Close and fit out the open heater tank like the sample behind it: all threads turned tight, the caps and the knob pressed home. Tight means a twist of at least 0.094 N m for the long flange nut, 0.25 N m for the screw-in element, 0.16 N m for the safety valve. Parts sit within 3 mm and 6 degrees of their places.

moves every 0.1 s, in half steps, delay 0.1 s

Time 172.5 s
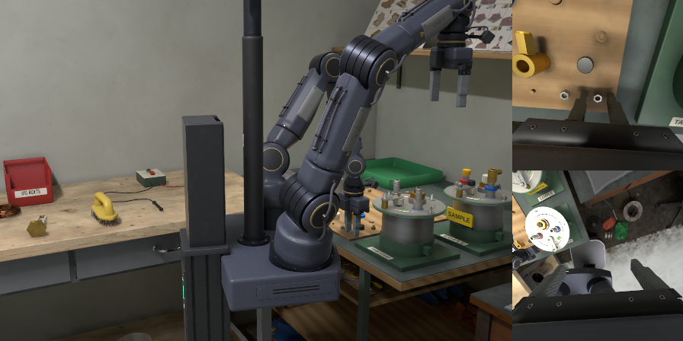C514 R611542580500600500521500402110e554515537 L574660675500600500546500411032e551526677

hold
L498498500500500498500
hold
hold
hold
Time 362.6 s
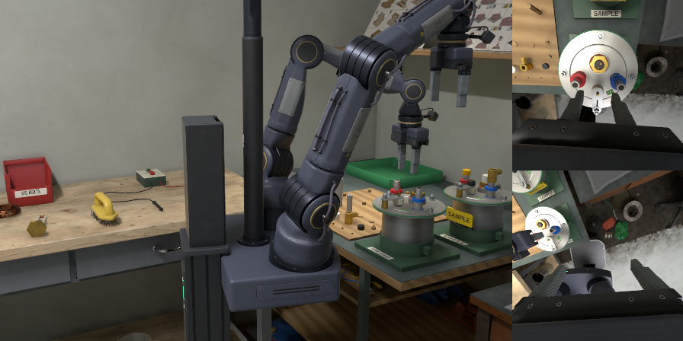C514 R611542580500600500521500402110e554515537 L607598639501600500541500409046e531513653

L438536611500496500500
L441550607500496500500e469498539
L445560602
L448568596502496502500
L448578594
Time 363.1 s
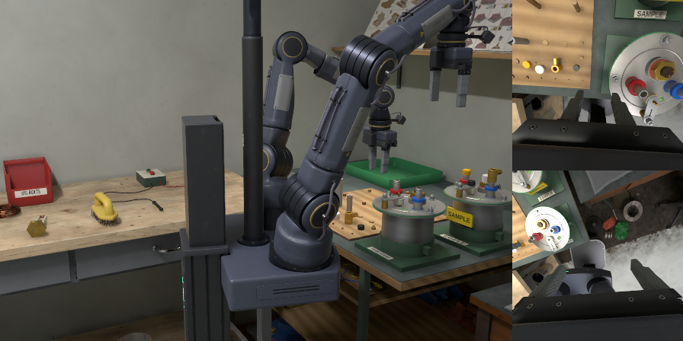C514 R611541580500600500521500402110e554515537 L590607671501600499545499411046e521511666

L453580586
L457588581500498498500
L460596575500496498500
L467596559
L474590542502498500500
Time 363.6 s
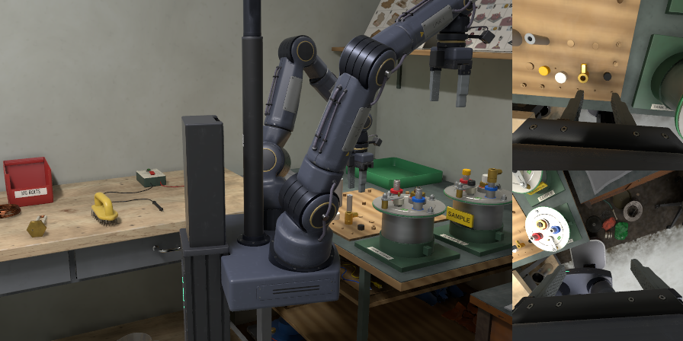C514 R611541580500600500521500402110e554515537 L578630694500600499547499412046e529515672

L484570525
L493548511
L498522502
hold
hold
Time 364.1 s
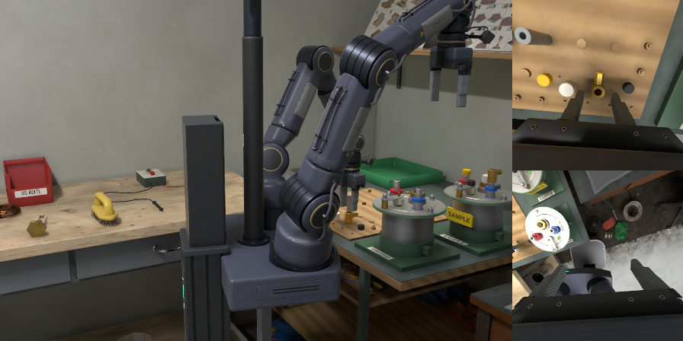C514 R611542580500600500521500402110e554515537 L575647700500600500548500412046e541521677

hold
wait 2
L500498498
L500498496
hold
hold
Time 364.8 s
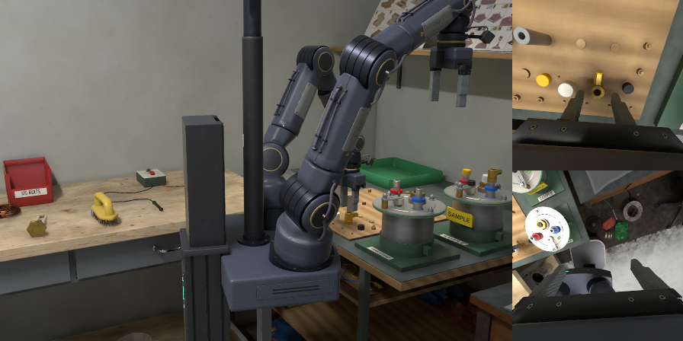C514 R611542580500600500521500402110e554515537 L575647700500600500548500412046e541521677

hold
L496514500500502500500
L496528500500504500500
L496538500500504500500
L498540500
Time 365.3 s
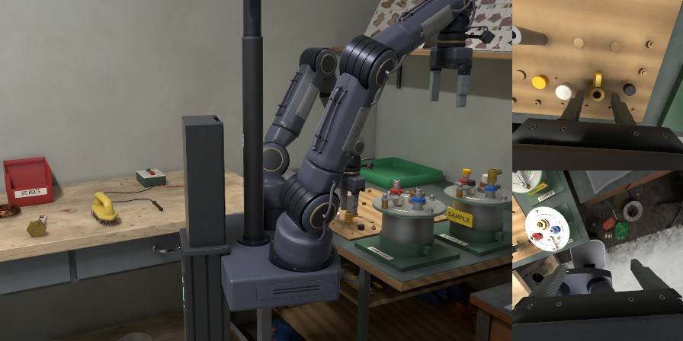C514 R611542580500600500521500402110e554515537 L575651700500600500547500412046e543522678

L498532500
L500518500
L498508498
hold
hold
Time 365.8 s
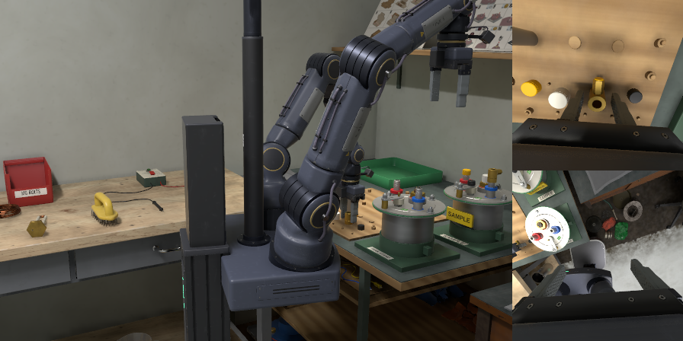C514 R611542580500600500521500402110e554515537 L575657700500600500546500411046e549527680

hold
L498498500500500500460
L498498500500500500460
L500498500500500500460
L500498500500500500460
L498498500500500500471
hold
